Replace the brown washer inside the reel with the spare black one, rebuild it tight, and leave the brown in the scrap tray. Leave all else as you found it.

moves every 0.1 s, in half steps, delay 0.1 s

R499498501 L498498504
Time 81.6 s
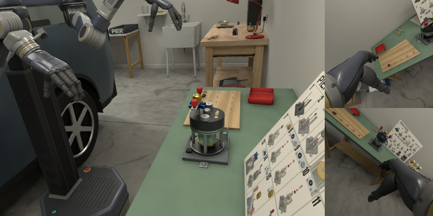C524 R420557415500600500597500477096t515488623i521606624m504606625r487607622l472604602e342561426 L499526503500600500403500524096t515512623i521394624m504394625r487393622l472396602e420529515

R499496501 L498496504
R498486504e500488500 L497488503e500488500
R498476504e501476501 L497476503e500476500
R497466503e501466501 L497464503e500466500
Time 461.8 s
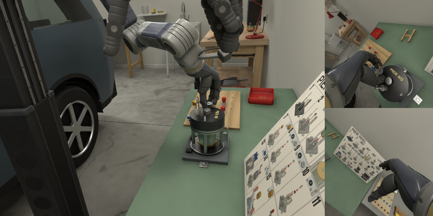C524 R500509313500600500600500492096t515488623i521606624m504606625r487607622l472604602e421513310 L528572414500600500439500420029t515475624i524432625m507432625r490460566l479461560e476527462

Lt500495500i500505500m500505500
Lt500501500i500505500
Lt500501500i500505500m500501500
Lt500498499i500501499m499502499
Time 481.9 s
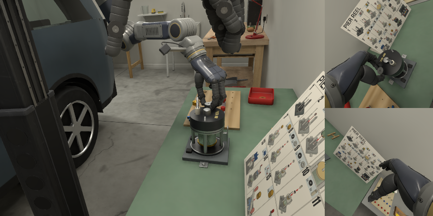C524 R500509313500600500600500492096t515488623i521606624m504606625r487607622l472604602e421513310 L528573414499600500428500569023t515473625i523434625m506436626r490458556l478459551e459530491

L497500503501396499500t500501500m500497500r500500503l500500503e504510451
L498502504501398499500r500501504l500501503
L503500503501396499500i501500500r500502507l501502506
L501498501501392499500
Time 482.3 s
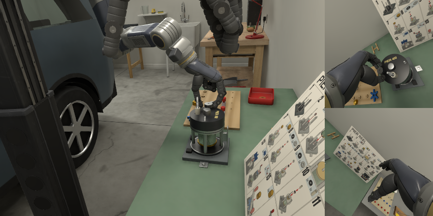C524 R500509312500600500600500492096t515488623i521606624m504606625r487607622l472604602e421513310 L528573414499600500400499500028t515475625i523432625m506433626r490458559l478459553e457534479

L500498500500390500500r500501504l500500503
L496496498500396500500r500500502l500500502e573466423
L494496497501432499500r500500502
hold
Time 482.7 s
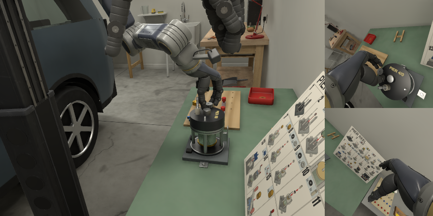C524 R500509312500600500600500492096t515488623i521606624m504606625r487607622l472604602e421513310 L528573414500600500430500428028t515475625i524432625m506432626r490460564l478460558e474528465

Ll500500501
L497498506499500501500
Lt500495500i500503500m501504500
Lt500493500i500505500m501506500
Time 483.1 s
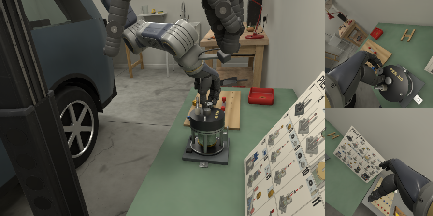C524 R500509312500600500600500492096t515488623i521606624m504606625r487607622l472604602e421513310 L528572414500600500439500421028t515475625i524432625m506432626r490460566l478461559e476527462

Li500505500m500506500
Lt500499499i500505500m500506499
Li500505500m500501499
Lt501495499i499501500m500503499
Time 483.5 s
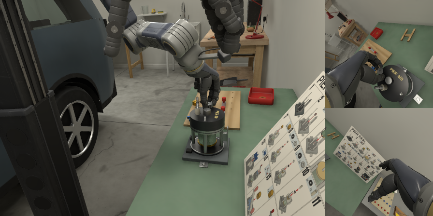C524 R500509312500600500600500492096t515488623i521606624m504606625r487607622l472604602e421513310 L528572414500600500439500421019t515471625i524437626m506437626r490460566l478461559e476527462

Lt501488498i499502499m500505498r500500499l501500499
Lt501485497i499503498m500506498r500500497l501500497
L499500501500504500500i499504498
L500500503500538500500t501488497r500500497
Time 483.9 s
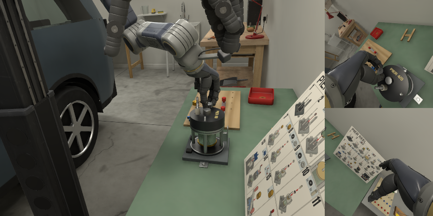C524 R500509312500600500600500492096t515488623i521606624m504606625r487607622l472604602e421513310 L528572414500600500439500421017t515469625i524438625m507437626r490460564l479461558e476527463

L500500506500580500500i499505499m499507497r500500497l501500498
L498500504500600500500t501487496l501500498e435528575
L498500504500602500500t500485495i499505498m499507497r500500497l500500498
L498500504500602500500t500484495i499506498m500508497r500500497l500500498
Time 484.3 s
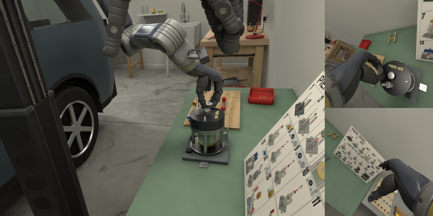C524 R500509312500600500600500492096t515488623i521606624m504606625r487607622l472604602e421513310 L528572414499600500409500459017t516470625i524438625m506438625r490460561l479460555e468531473

L499500501499600499500t499484495i499507498l500500498e422514536
L499498501499600499500r500499498l500499498
L500498503499598499500l500499498e494492544
L500498503499570499500t498486496i499506498m500507497
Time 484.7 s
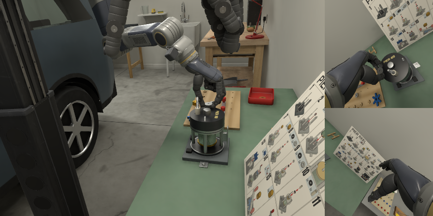C524 R500509312500600500600500492096t515488623i521606624m504606625r487607622l472604602e421513310 L528572414499600501405499532016t516469625i524438625m506438626r491460558l479460553e453534482

L500498503499530499500t498488497i499505499m500506498r499499499l500499499
Lt498486496i499506498m500507497
Lt498484495r499499499l500499499
Lt498485495
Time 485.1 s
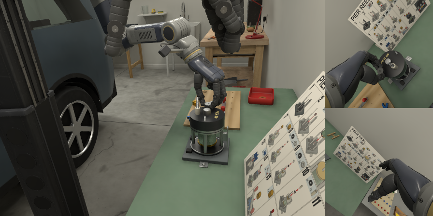C524 R500509312500600500600500492096t515488623i521606624m504606625r487607622l472604602e421513310 L528572414500600500420500560017t516470625i523438625m506438626r490459557l478459551e455532487

L498498504500498500500t499493498i500502499m500503499
L498498504500496500500t500501500i500499500m500499500l500501500
L499498501500468500500t500502500i500498500m500498500r500500501
L499500501500432500500t500503500i500497500m500497500
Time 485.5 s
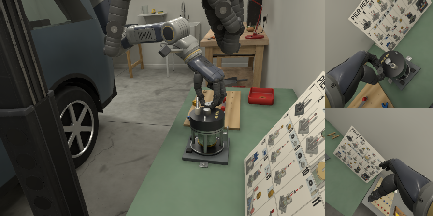C524 R500509312500600500600500492096t515488623i521606624m504606625r487607622l472604602e421513310 L528572414500600500419500559018t516470625i524437625m506437626r490459556l478458551e454533487

L497500503500412500500t500504500i500496500m500496500
L497500503500406500500i500495500m500496500r500500502l501501503e548494475
L499500501501404499500t499502500i500497500
L501498501501404499500r500501506l501501506
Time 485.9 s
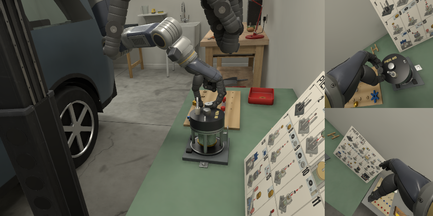C524 R500509312500600500600500492096t515488623i521606624m504606625r487607622l472604602e421513310 L528573414499600500400499504027t516475625i524433625m506433626r490459557l478460552e456534479

L500498500500404500500r500500504
L499498501500406500500r500500502
L496496501500434500500r500500502l500500502
L494496500500472500500r500500502
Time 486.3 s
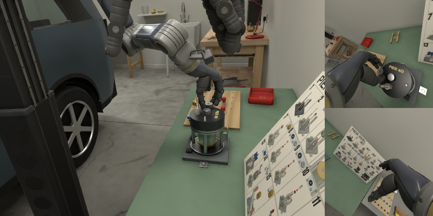C524 R501509312500600500600500492096t515488623i521606624m504606625r487607622l472604602e421513310 L529573415500600500422500437029t515475625i524432625m506432626r490459563l479461557e472529467

L497498503l500500502
Lr500500502
Ll501500501
L499500501
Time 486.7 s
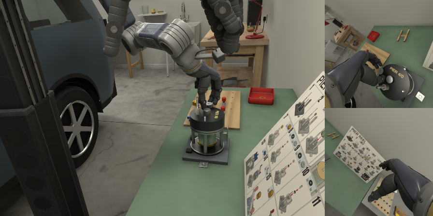C524 R500509312500600500600500492096t515488623i521606624m504606625r487607622l472604602e421513310 L528572414500600500431500428029t515475625i524432625m506432626r490459565l478461559e474528464

Lt500493499i500504500m500506499r500501501
hold
Lt500494500i500505500m500506500
Lt500501500i500505500m500505500
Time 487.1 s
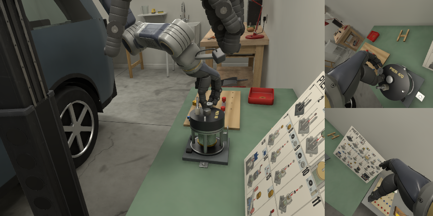C524 R500509312500600500600500492096t515488623i521606624m504606625r487607622l472604602e421513310 L528572414500600500431500428021t515472624i524435625m506436625r490460566l479461560e474528464

Li500505500m500499500
Li500505500
Lt500490498i499502499m500504498r500500499
Lt502480494i498506497m499510496r500500497l500500497
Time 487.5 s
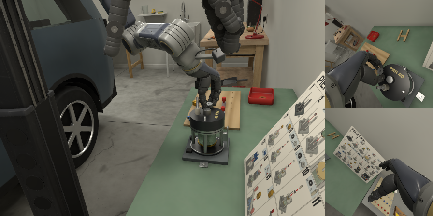C524 R500509312500600500600500492096t515488623i521606624m504606625r487607622l472604602e421513310 L528572414500600500431500428021t515473625i524439626m506436625r490460566l479461560e474528464

L499500501500508500500t501482495i499505498m499509497
L497500503500532500500i499506498r500500497l501500497e487508528
L498498504499554499500t501482495i499508498m500509497r500500497l501499497
L498498504499564499500t501480494i499510497r500500497
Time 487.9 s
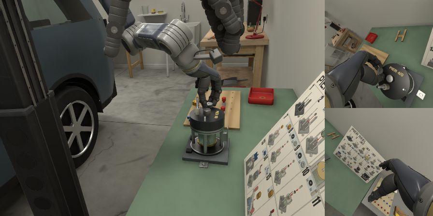C524 R500509312500600500600500492096t515488623i521606624m504606625r487607622l472604602e421513310 L528572414500600501423500436017t516470624i524438625m506439625r490460563l479461557e473529467

L500500503500564500500r500500497l500500498
L499500501500564500500r500499497l500500498e453512537
L499500501500564500500t499479493l500500498
L499500501500566500500t499478492i498511496m500508496r500499497l500499498
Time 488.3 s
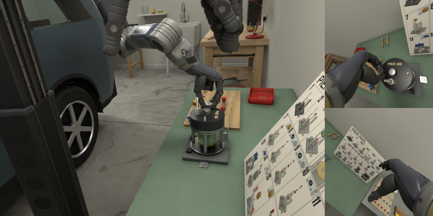C524 R500508312500600500600500492096t515488623i521606624m504606625r487607622l472604602e421513310 L528572414500600500402500478016t517470624i524438625m506440625r490460560l479460554e462533476

L499500501499566499500t498478492l500499498
L499500501499564499500t498477492i498512496m500509496r500499498
L497498500500564500500t498476491l500499499e488498522
L497498500500566500500t498474490i497514495m500510496r500498499
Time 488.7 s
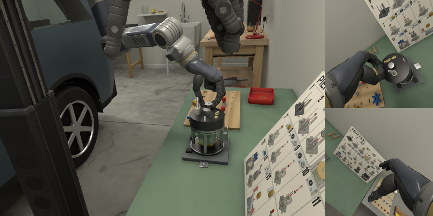C524 R500509312500600500600500492096t515488623i521606624m504606625r487607622l472604602e421513310 L528572414500600500405500532016t517470624i524438625m506440624r490459557l478459551e451534481

L497498500500566500500t498473489m499511495
L497498500500566500500e547478552
L497498500500566500500i498515494
L497498500500566500500
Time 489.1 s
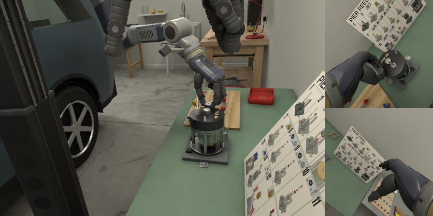C524 R500509312500600500600500492096t515488623i521606624m504606625r487607622l472604602e421513310 L528572414500600500427500568015t518469624i523437625m505442624r490457556l478458551e457532489

L497498500499558501500t495474490i498516494m501509496
L497498500497534500500
Lt492475490m501508496
L494498500500502500500
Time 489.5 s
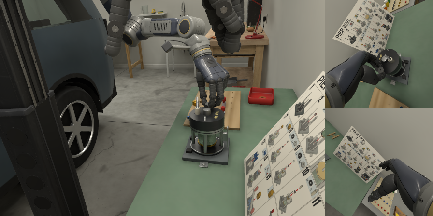C524 R501509312500600500600500492096t515488623i521606624m504606625r487607622l472604602e421513310 L529573415500600500458500591013t521468624i523437625m505443624r490457556l478458551e467525496

Lt490475489
Lt494483495i499511497m500505498
Lt498496499i500503499m500501499
Lt500501500i500499500m500499500
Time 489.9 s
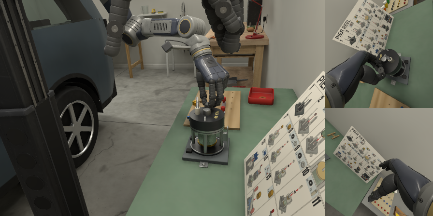C524 R500509312500600500600500492096t515488623i521606624m504606625r487607622l472604602e421513310 L529573415500600500458500591014t520468624i523437625m505442624r490457556l478458551e468525496

Lt500502500i499498500m500498500
L494496500t500503500i499497500m500496500
L494488500t499504500i500495500m500493500r500500501l500500501
L494476500t496504500m501491500r500500503l501502503
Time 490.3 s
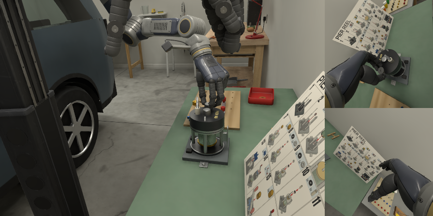C524 R500509312500600500600500492096t515488623i521606624m504606625r487607622l472604602e421513310 L529572414500600500459500591021t521472624i523434625m505439625r490457556l478458551e468525496

L496458501t495502500i501499500m502492501r500501503l501502505
L501446513500496500500t496501500i500501500m501497501r500502506l500501503e515486513
L508446539500488500500r500501504l500500502e499490523
L515458567500478500500t499500500r499500504l500500502e477498526
